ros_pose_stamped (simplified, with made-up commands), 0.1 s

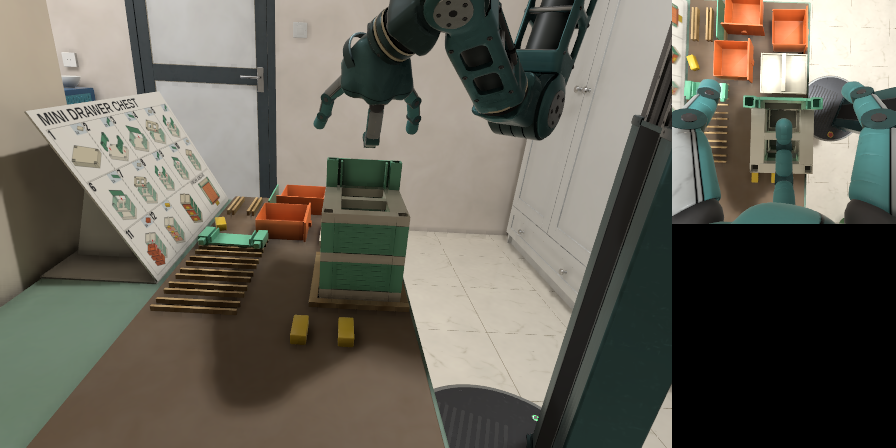R 326 198 238, 20 -46 -86, -97 5 -25, 97, tips 0 -86 152, 70 40 153, 3 -2 139. Base. Camera 138 769 345, 35 -86 -38, -92 -40 5
pose: {position: {x: 0.3260, y: 0.1980, z: 0.2385}, orientation: {x: 0.644, y: -0.719, z: 0.247, w: 0.084}}
gripper: {position: 0.0969}
thumb: {thumb_x: 0.0000, thumb_y: -0.0859, thumb_z: 0.1518}
index: {index_x: 0.0697, index_y: 0.0403, index_z: 0.1526}
middle: {middle_x: 0.0033, middle_y: -0.0019, middle_z: 0.1392}
base: {forward: 0.0000, left: 0.0000, turn_left: 0.000}

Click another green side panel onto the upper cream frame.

pose: {position: {x: 0.3334, y: 0.1807, z: 0.2392}, orientation: {x: 0.656, y: -0.738, z: 0.146, w: 0.054}}
gripper: {position: 0.0896}
thumb: {thumb_x: 0.0000, thumb_y: -0.0684, thumb_z: 0.1522}
index: {index_x: 0.0594, index_y: 0.0341, index_z: 0.1522}
middle: {middle_x: -0.0172, middle_y: 0.0103, middle_z: 0.1520}
base: {forward: 0.0002, left: 0.0000, turn_left: 0.000}
